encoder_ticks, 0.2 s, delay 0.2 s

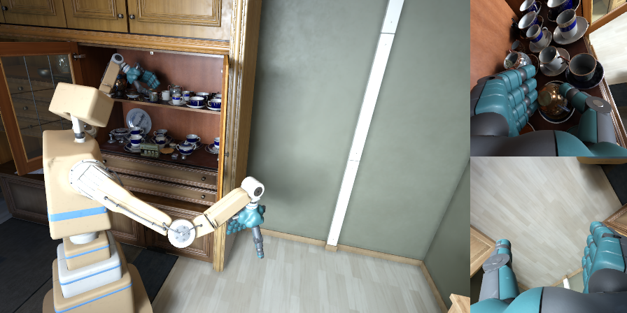R joints 47 42 72 -142 116 91, 622 -463 776, 0 -1 -100, 0 100 -1, 156, tips 0 -96 181, 43 93 184, 14 93 184, -14 93 184, -43 93 184. L joints 78 87 33 83 -107 6, 555 664 1225, 70 -35 -62, -68 -60 -42, 46, tips 0 36 179, 43 -36 183, 14 -36 183, -14 -36 183, -43 -36 183. Torso joints 345. Camera 13 -1235 1618, 50 76 -41, 85 -53 6
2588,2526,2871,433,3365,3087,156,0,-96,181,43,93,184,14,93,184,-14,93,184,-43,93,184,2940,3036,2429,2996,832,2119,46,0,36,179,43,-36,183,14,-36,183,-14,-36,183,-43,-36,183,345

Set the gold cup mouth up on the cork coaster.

2518,2478,2943,381,3306,3210,156,0,-93,181,43,91,184,14,91,184,-14,91,184,-43,91,184,2892,3049,2495,3150,934,2095,31,0,30,178,43,-34,183,14,-34,183,-14,-34,183,-43,-34,183,345
